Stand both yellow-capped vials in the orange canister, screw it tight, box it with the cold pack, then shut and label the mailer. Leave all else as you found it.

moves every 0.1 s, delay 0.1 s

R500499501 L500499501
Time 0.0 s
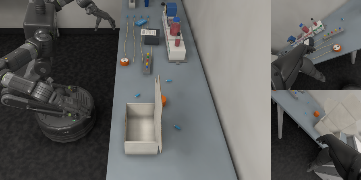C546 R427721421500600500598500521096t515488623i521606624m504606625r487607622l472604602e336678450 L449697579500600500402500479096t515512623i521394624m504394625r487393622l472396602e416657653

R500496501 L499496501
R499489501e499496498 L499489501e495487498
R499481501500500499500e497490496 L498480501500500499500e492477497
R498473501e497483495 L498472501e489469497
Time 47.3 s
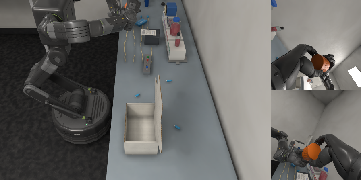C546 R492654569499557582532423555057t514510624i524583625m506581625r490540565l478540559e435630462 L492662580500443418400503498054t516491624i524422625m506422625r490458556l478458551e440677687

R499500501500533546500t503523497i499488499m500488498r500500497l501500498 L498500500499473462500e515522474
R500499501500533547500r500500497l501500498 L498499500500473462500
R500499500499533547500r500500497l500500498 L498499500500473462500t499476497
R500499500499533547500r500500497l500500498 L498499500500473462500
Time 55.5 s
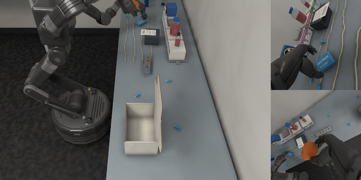C546 R492655569499558582556568453043t514518624i524581626m505571624r490543556l478542551e432608478 L509736693518597519427500569078t515499624i524407626m506407625r490460566l479461560e437720654

L501511499
L502522499
L502527500
L502522501t500497500i500502500m500503500
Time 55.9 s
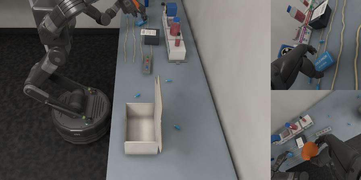C546 R492655569499558582556568453043t514518624i524581626m505571624r490543556l478542551e432608478 L510741693518597519427500569078t515499624i524407626m506407625r490460566l479461560e436721653

L501516501t500495500i500504500m500505500
L500510501t500495500i500504500m500505500
L499504500t500495500i500505500m500505500
Lt500495500i500504500m500505500
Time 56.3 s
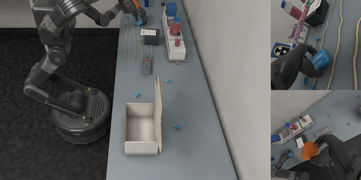C546 R492655569499558582556568453043t514518624i524581626m505571624r490543556l478542551e432608478 L511748693518597519428500569069t515495624i524410625m506411625r490460566l479461560e434722653

Lt500495500i500505500m500505500
Lt500495500i500505500m500505500
Lt500495500i500505500m500505500
Lt500496500i500505500m500505500
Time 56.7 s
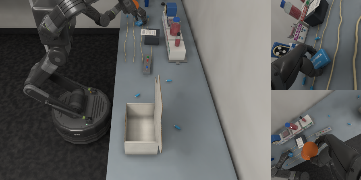C546 R492655569499558582556568453043t514518624i524581626m505571624r490543556l478542551e432608478 L511749693518597519427500569058t515490624i524416625m506417625r490460566l479461560e434722653

Lt500501500i500505500m500499500
Lt500496500i500501500m500502500
Lt501488499i500503500m500505499r500499498l500500498
Lt501481498i499506499m500508498r500500497l500500497
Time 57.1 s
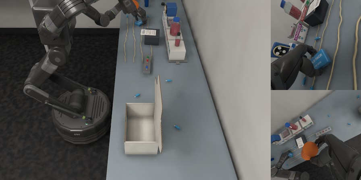C546 R492655569499558582556568453043t514518624i524581626m505571624r490543556l478542551e432608478 L511749693518597519427500569055t515489624i524419626m506419625r490460566l479461560e434722653

Lt501482498i499508499m500508498r500500497l501500497
Lt501481498i499510499m500510498r500500497l501499497
Lr500500497
Lr500500497l500500498
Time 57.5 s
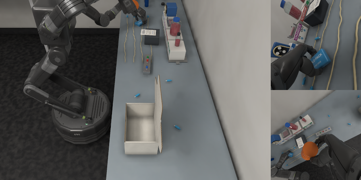C546 R492655569499558582556568453043t514518624i524581626m505571624r490543556l478542551e432608478 L511749693518597519427500569053t515487624i524419625m506419625r490460562l479460555e434722653

Lr500500497l500500498
R500501498498497497500 L499494499
R502506497493490493500 L499487499r500499497l500499498
R505512495487483488500 L495480500
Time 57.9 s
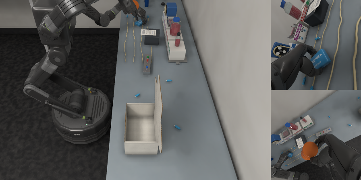C546 R493657569497561579562563453043t514518624i524581626m505571624r490543556l478542551e432608478 L511747693518597519427500569053t515487625i524419625m506420625r490460558l479460553e434722653

R507517494482477483500e505499507 L486476500
R507522494479474480500 L475477500r500499499l500499499
R507524494478473480500 L466483500e489510497
R507528494478473480500 L464492500e487513496
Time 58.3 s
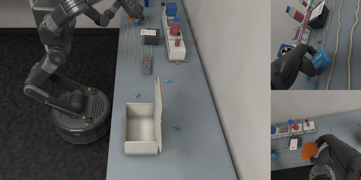C546 R496666566491582557588533467043t514518624i524581626m505571624r490543556l478542551e434608481 L502739693518596519427500569053t515487625i524419625m506420625r490459557l478459552e432724653

R509531494478473480500 L469500499r499499499l500499499e486513495
R508530495480475482500 L479503498
R507527495484479485500 L490502499
R505520496489486489500
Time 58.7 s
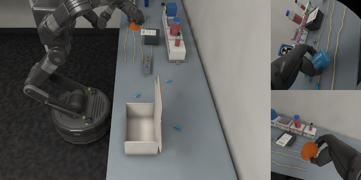C546 R500679563498595530600503495043t514518624i524581626m505571624r490543556l478542551e438610483 L493740693518597519427500569053t515487625i524419625m506420625r490458556l478458551e427728651

Rt503520496m501496499e505505499 L499498499
R500501499499499498500
hold
hold
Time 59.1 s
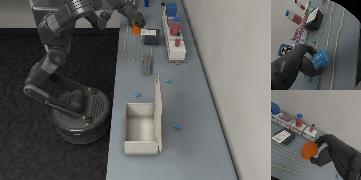C546 R501682563502597525600498501043t515518624i524581626m506571624r490543556l478542551e439611483 L493740693518597519427500569053t515487625i524419625m506420625r490458556l478458551e427728652

hold
hold
R498498498
hold
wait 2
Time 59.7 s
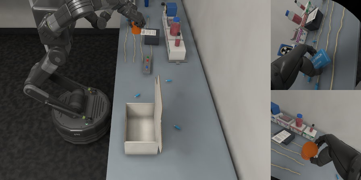C546 R501682562502597526600498501043t515518624i524581626m506571624r490543556l478542551e439611483 L493740693518597519427500569053t515487625i524419625m506420625r490458556l478458551e427728651

hold
B500498500
B499493500
R499498498 B499486500
B498477500
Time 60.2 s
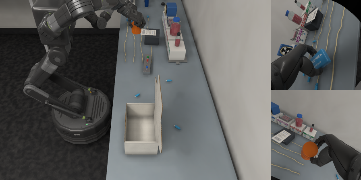C546 R501682562502597525600498501043t515518624i524581626m506571624r490543556l478542551e439611482 L493740693518597519427500569053t515487625i524419625m506420625r490458556l478458551e427728651

B497469499
B496461499
B496455499
B495450499
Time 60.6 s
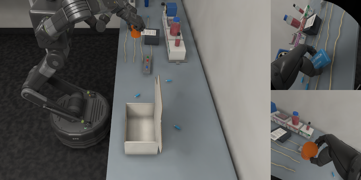C546 R499682547502597526600498501043t515518624i524581626m506571624r490543556l478542551e437611465 L492740678518597519428500569053t515487625i524419625m506420625r490458556l478458551e426728634

R499499500 B494444499
B494438499
B494434499
B493430499
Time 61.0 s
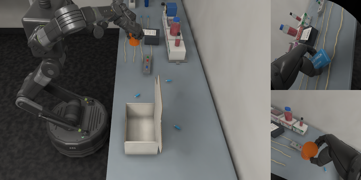C546 R497682524502597525600498500043t515518624i524581626m506571624r490543556l478542551e434611441 L490740655518597519428500569053t515487625i524419625m506420625r490458556l478458551e424728609

B493427499
B493426499
B493425499
B492425499
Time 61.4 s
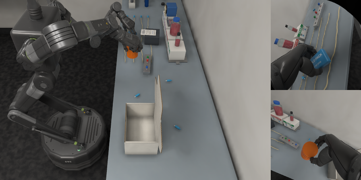C546 R494682493502597526600498500043t515518624i524581626m506571624r490543556l478542551e431611411 L488740624518597519428500569053t515487625i524419625m506420625r490458556l478458551e421728579

B492425499
B493428498
B494432498
B494435499
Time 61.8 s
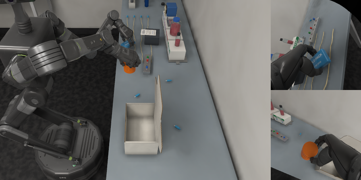C546 R491682462502597526600498500043t515518624i524581626m506571624r490543556l478542551e428611381 L485740593518597519428500570053t515487625i524419625m506420625r490458556l478458551e418728549

B494438500
B494443499
B495450499
Lt500481497i500509499r500499500 B495455499
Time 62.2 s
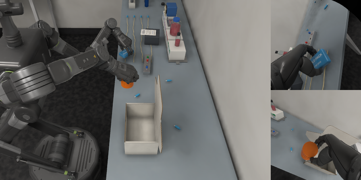C546 R489682437502597526600498499043t515518624i524581626m506571624r490543556l478542551e425611357 L483740568518597519428500570053t515487625i524419625m506420625r490458556l478458551e416728525

B496462499
B497470499
B498477500
B499484500
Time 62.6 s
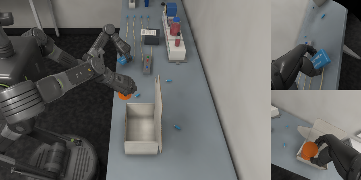C546 R487682423502597526600498499043t515518624i524581626m506571624r490543556l478542551e424611345 L482740554518596519429500570053t515487624i524420625m506419625r490457556l478458551e415728514

hold
hold
hold
hold
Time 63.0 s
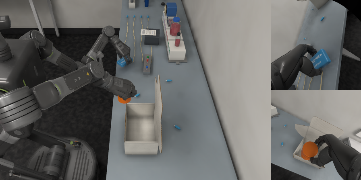C546 R487682419502597526600498499043t515518624i524581626m506571624r490543556l478542551e424611341 L482740550518597519429500570053t515487624i524420625m506419625r490457556l478458551e415728510

L499498499
hold
hold
hold
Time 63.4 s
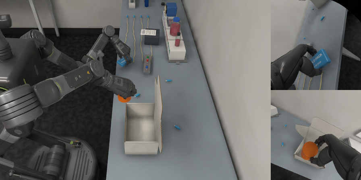C546 R487682420502597526600498499043t515518624i524581626m506571624r490543556l478542551e424611341 L482740551518597519429500570053t515487624i524420625m506419625r490457556l478458551e415728510

hold
R508509501500493500500
R518521501500485500500
R531536502500479500500 Lt502481497i499509499
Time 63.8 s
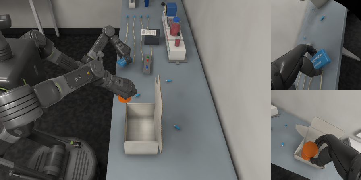C546 R488683420502597525600498502043t515518624i524581626m506571624r490543556l478542551e424612341 L482740551518597519429500570053t515487624i524420625m506419625r490457556l478458551e415728510

R538543502501479500500
R536543501501483500500e528541506
R527535500501488499500e520532506
R513519499500493499500
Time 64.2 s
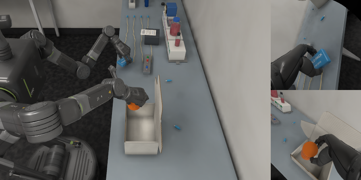C546 R503701421493597525595499531043t515518624i524581626m506571624r490543556l478542551e437631342 L482740550518597519429500570053t515487624i524419625m506419625r490457556l478458551e415728510

R503506499
hold
hold
hold
